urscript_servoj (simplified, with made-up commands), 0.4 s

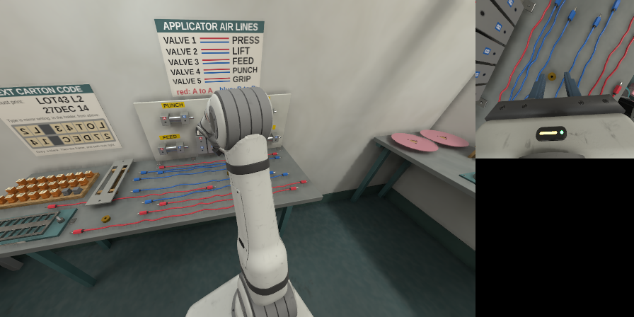R joints 8 20 102 -32 53 85, 582 -169 124, 10 -44 -90, -96 -26 3, 37. Torso joints 375. Base. Head -29 37. Camera 0 108 601, 70 -39 -60, -49 -87 0
servoj([0.1429, 0.3481, 1.7832, -0.5535, 0.9170, 1.4776])
rq_move(168)
set_torso([0.375])
set_base([0.000, 0.000, 0.0000])
set_head([-0.5079, 0.6452])

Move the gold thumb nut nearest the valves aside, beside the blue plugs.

servoj([0.1206, 0.4784, 1.7936, -0.6809, 0.8683, 1.7694])
set_base([0.000, 0.000, -0.0001])
